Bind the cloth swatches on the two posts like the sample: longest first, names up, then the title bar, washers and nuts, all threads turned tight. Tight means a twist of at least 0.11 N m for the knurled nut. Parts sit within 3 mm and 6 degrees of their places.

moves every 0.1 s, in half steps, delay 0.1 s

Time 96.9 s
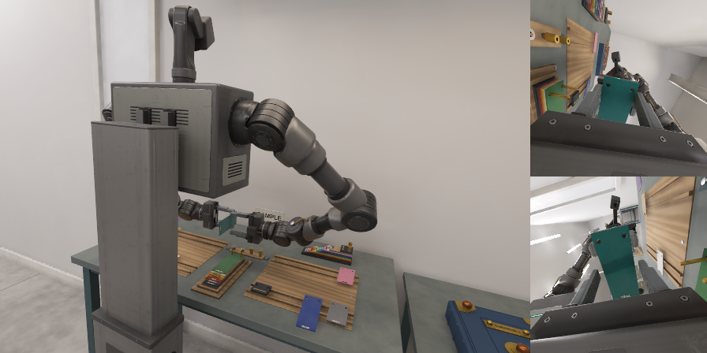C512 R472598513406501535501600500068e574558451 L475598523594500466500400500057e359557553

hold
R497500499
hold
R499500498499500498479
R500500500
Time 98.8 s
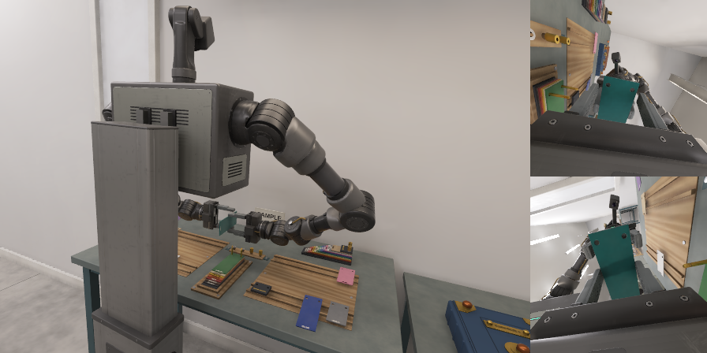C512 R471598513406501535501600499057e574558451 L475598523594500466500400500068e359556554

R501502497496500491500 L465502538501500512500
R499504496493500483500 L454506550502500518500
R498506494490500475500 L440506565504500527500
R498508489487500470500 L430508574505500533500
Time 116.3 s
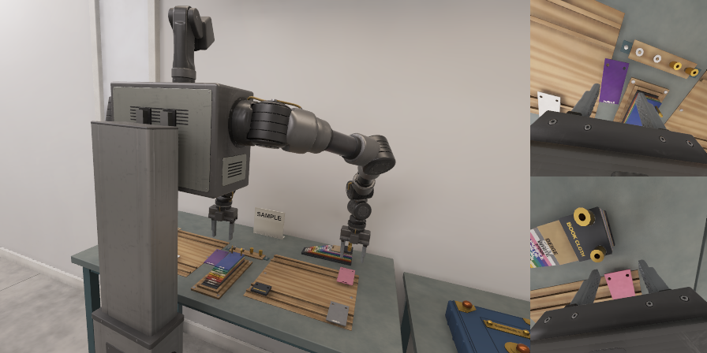C512 R598630512500600500593500463068e588517468 L463624526500600500596500473064e427525565

L496558515
L499532503
hold
hold
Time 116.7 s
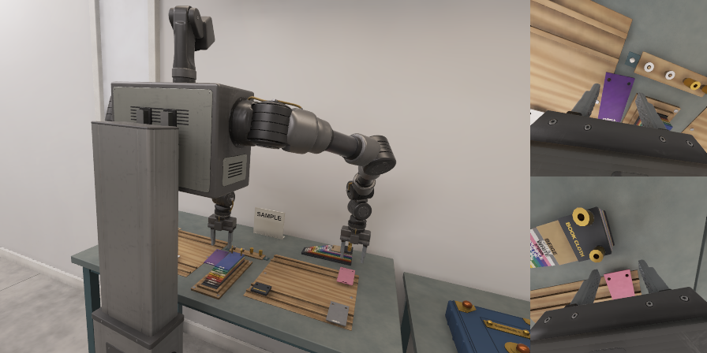C512 R598630512500600500593500463068e588517468 L462632528500600500596500474064e425530564

hold
L500512500501500502500
L498526501501500504500
L498536501502500506500
L498536501502500506500
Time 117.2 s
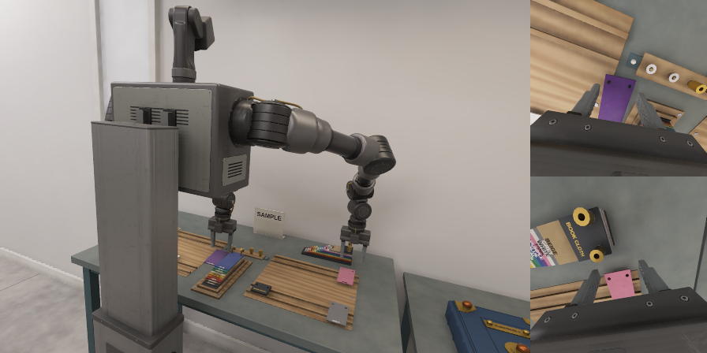C512 R598630512500600500593500463068e588517468 L462636529497600501596503474064e426533562

L500528500e513514487
L499518498
hold
hold
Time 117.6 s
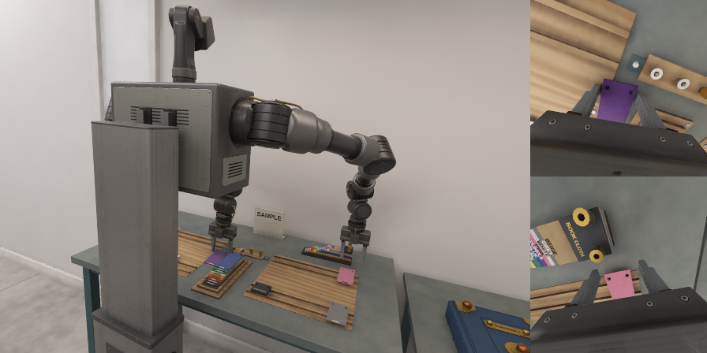C512 R598630512500600500593500463068e588517468 L462640529496600501596505474064e428535561

hold
L500502500500500500483
hold
hold
hold
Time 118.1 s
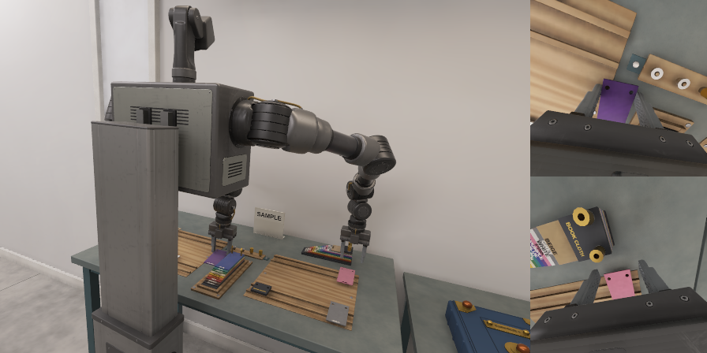C512 R598630512500600500593500463068e588517468 L462640529496600501596504474058e428535561

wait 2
L500498500499500498500
L500492500498500497500
L503488501498500494500
L503484501498500494500
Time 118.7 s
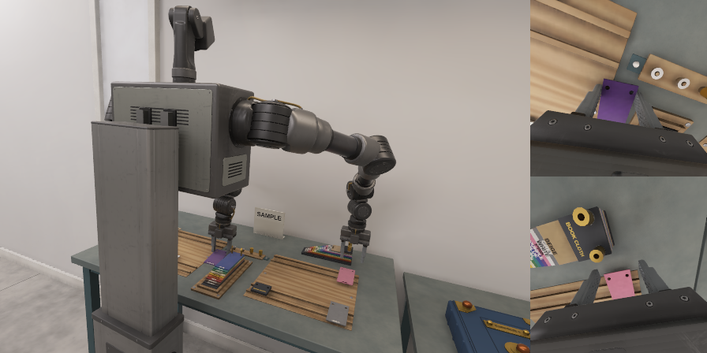C512 R598630512500600500593500463068e588517468 L462639529497600500596503474057e426535562

L503472498499500496500
L503454493
L511428478500504500500
L521410464500506500500
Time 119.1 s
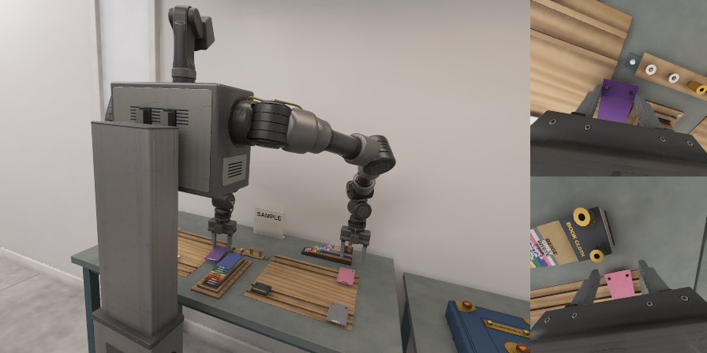C512 R598630512500600500593500463068e588517468 L463634528500600500596500474057e426532563

L532406444500506500500e560440486
L539414430498508501500e575442471
L544432419499510503500
L548458417501510502500
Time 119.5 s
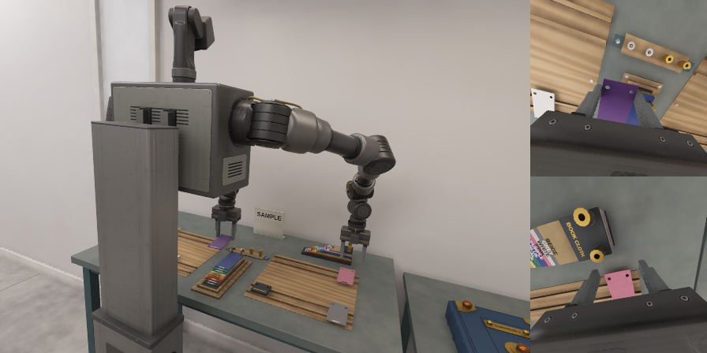C512 R598630512500600500593500463068e588517468 L470614516500600500595500468057e440518559

L542504426500508500500
L532542444500506500500
L517552469
L505538487499502498500
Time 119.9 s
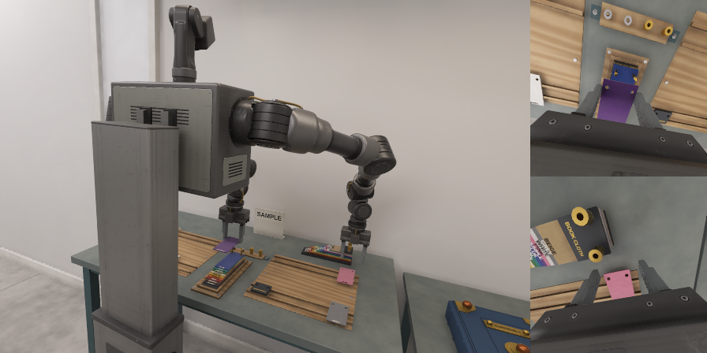C512 R598630511500600500593500463068e588517468 L478616503499600500593501464057e450523549

L501520497
hold
L500500500
hold
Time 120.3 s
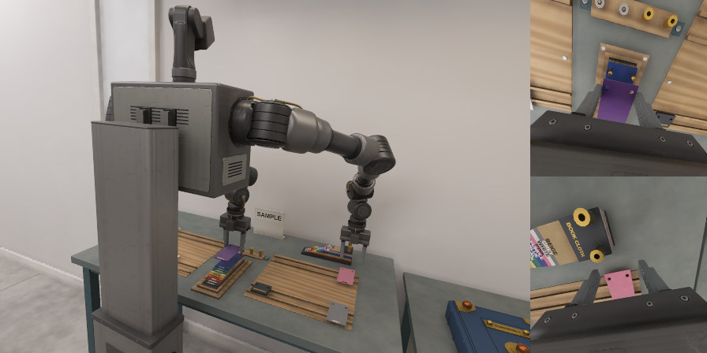C512 R598630512500600500593500463068e588517468 L478620502500600500593500463057e450525549

hold
L505500514
L508500526
L509502528
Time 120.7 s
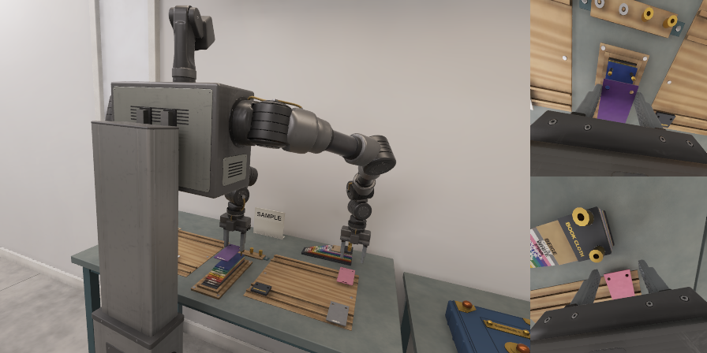C512 R598630512500600500593500463068e588517468 L479620503500600500593500463057e449525550

L506506520
L503510508
L500514500
L499524498
